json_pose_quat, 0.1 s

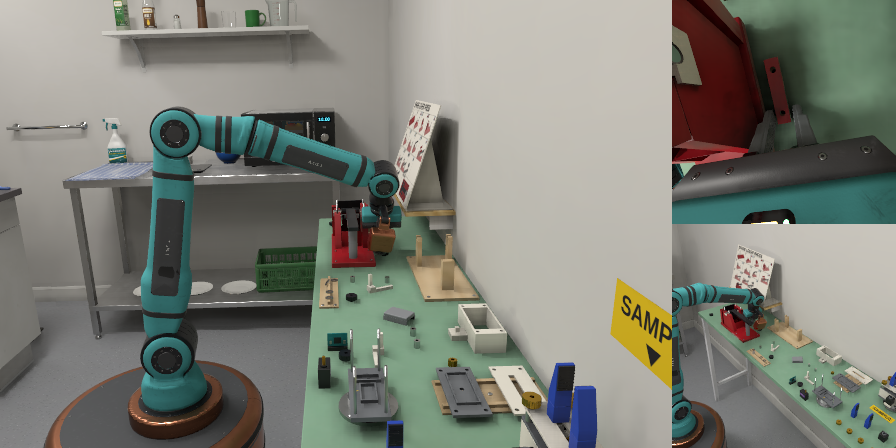R 620 285 18, -7 35 -93, 98 18 0, 25. Camera 761 -1204 490, -17 95 -26, 98 17 -3
{"arm": {"position": [0.620, 0.285, 0.018], "rotation": [0.139, -0.629, -0.756, -0.115], "gripper": 0.025}}

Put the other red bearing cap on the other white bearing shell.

{"arm": {"position": [0.619, 0.285, 0.018], "gripper": 0.000}}
